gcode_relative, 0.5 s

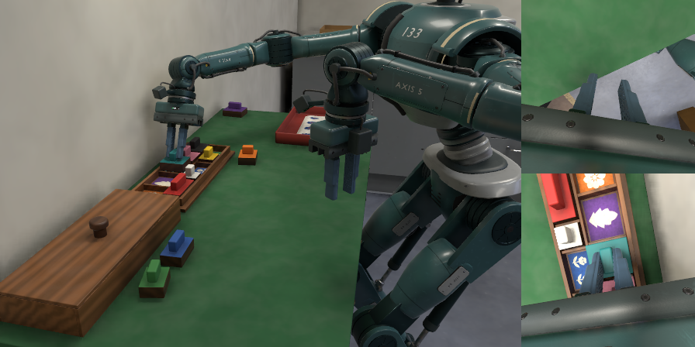R 629 -74 62, 15 40 -90, 93 -36 0, 15. L 329 329 140, 0 -1 -100, -87 -50 1, 31. Base. Camera 547 1057 490, -10 -91 -40, -99 11 0

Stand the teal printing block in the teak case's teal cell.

T1 G91 G1 X0.0 Y0.1 Z-12.6 A0.0 B0.0 C0.0 S0.0
